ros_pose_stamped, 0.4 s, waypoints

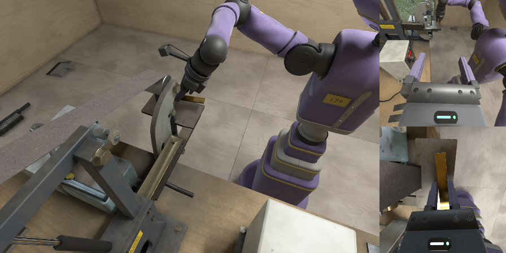R 291 -464 222, 9 -51 -86, -99 -17 0, 19. L 348 120 369, -15 -98 -15, -99 16 -4, 68. Camera 705 -243 649, -57 -26 -78, -39 92 -3
right_pose: {position: {x: 0.2906, y: -0.4637, z: 0.2219}, orientation: {x: 0.737, y: -0.620, z: 0.204, w: 0.174}}
right_gripper: {position: 0.0191}
left_pose: {position: {x: 0.3484, y: 0.1204, z: 0.3690}, orientation: {x: 0.482, y: -0.586, z: 0.432, w: 0.488}}
left_gripper: {position: 0.0680}

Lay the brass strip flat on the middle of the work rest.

right_pose: {position: {x: 0.3040, y: -0.4840, z: 0.2173}, orientation: {x: 0.683, y: -0.677, z: 0.194, w: 0.191}}
right_gripper: {position: 0.0000}
left_pose: {position: {x: 0.3489, y: 0.1202, z: 0.3689}, orientation: {x: 0.482, y: -0.585, z: 0.433, w: 0.488}}
